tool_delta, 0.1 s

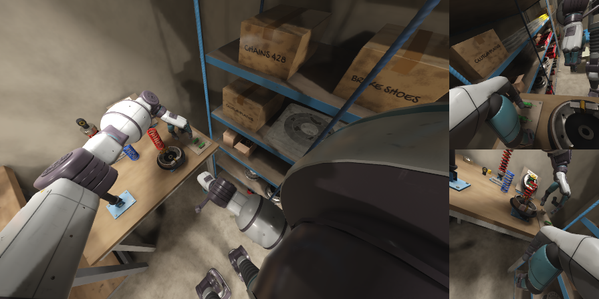R -88 739 271, -1 100 1, -51 -1 86, 19, tips 21 30 153, 23 85 155, 9 54 93. L -237 663 552, 7 100 -7, -100 7 0, 34, tips 21 -20 153, 22 -95 155, 9 -54 93. Base. Camera 1506, 0 82 57, 100 0 0

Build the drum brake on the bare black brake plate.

R500499501500500500501t500500500i501500500m500500500 L483477514503502465499t500499500i500501500m500500500 B500500500
